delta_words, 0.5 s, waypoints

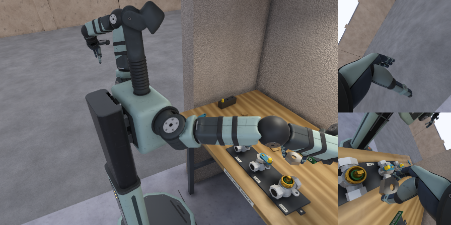R 439 674 597, 3 100 7, -76 -2 65, 47, tips 12 6 105, 20 64 105, 5 66 105, -8 36 47. L -457 490 1290, -1 100 2, 25 3 -97, 81, tips 13 10 103, 18 -89 104, 3 -89 105, -11 -90 102. Base. Camera 810, -4 58 81, 100 7 0

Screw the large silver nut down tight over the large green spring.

R left 32 up 2 near 61 ccw 28 tipright 2 close 15t501517498i499492499m500492498r500500500 L right 0 B500500500
